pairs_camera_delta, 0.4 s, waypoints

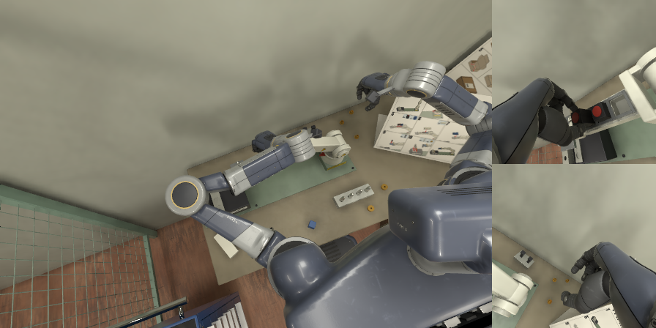R 396 -208 807, 13 39 91, -34 -85 41, 21, tips 15 21 124, 15 72 126, 6 43 74, -10 40 66, -21 39 59. L 68 -35 839, -11 50 86, 51 77 -39, 11, tips 15 -28 124, 16 -64 126, 6 -45 63, -10 -43 56, -22 -42 51. Base. Camera 1065, -13 -39 -91

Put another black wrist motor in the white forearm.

R: position x=+0 y=+0 z=+0 grip=+1 thumb thumb_x=+0 thumb_y=+0 thumb_z=+0 index index_x=+0 index_y=+0 index_z=+0 middle middle_x=+0 middle_y=+0 middle_z=+1 ring ring_x=+0 ring_y=+0 ring_z=+0 little little_x=+0 little_y=+0 little_z=-1 | L: position x=+1 y=+3 z=+8 grip=-11 thumb thumb_x=+1 thumb_y=-18 thumb_z=-6 index index_x=+3 index_y=+18 index_z=-6 middle middle_x=+0 middle_y=+0 middle_z=+0 ring ring_x=+0 ring_y=+0 ring_z=+0 little little_x=+1 little_y=+1 little_z=+0 | base forward=+0 left=+0 turn_left=+0.0
